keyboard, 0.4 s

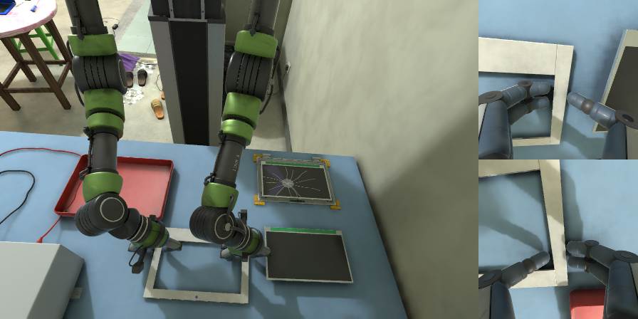R -160 707 199, 2 100 0, -100 2 4, 23, tips 0 -20 130, 12 20 131, -12 20 131. L 79 706 189, 9 100 0, 99 -9 -5, 23, tips 0 21 130, 12 -19 131, -12 -19 131. Base. Camera 712, 7 80 60, 100 -9 0

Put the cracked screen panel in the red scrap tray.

R> d6 r39 w4 z19 thumb 0 -10 0 index 0 8 0 middle 0 8 0 L> d6 r39 w5 x4 thumb 0 -3 -2 index 0 3 -1 middle 0 3 -1
